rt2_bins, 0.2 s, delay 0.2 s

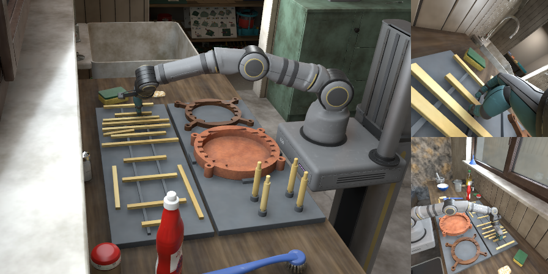R 616 -255 39, 0 -10 -99, -1 -99 10, 10, tips 12 23 104, 13 55 105, 5 37 62. Base. Camera 793 1138 779, -25 -82 -51, -97 25 6

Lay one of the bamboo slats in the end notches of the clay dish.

0 128 128 128 128 128 128 249 128 130 128 128 125 128 128 128 128 128 128 128
